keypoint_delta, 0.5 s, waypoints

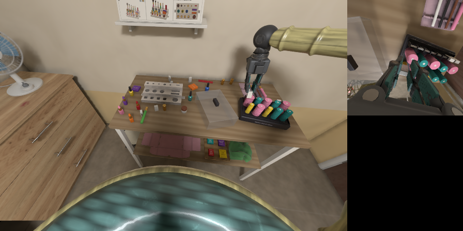R 409 421 541, 11 97 -20, 96 -16 -23, 21. Camera 583, 0 77 64, 100 0 0

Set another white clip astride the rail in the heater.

R649512533517497489499496491
